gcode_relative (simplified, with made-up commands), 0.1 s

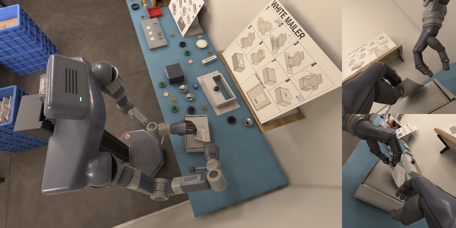R 533 -164 911, 4 15 -99, 23 96 16, 31, tips 15 24 125, 21 70 125, 4 70 125, -12 71 121, -28 73 109. L 487 -50 932, 82 -10 -56, -56 7 -83, 0, tips 15 -43 123, 21 -54 124, 4 -54 124, -13 -51 120, -27 -54 109. Base. Camera 341 -281 1824, 3 38 -93, 99 -14 -2

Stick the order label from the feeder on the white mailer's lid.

T1 G91 G1 X4.0 Y19.4 Z-1.9 A-2.8 B0.5 C1.1 S31.5
T2 G91 G1 X-4.5 Y0.2 Z-7.0 A-0.1 B0.3 C0.0 S0.0
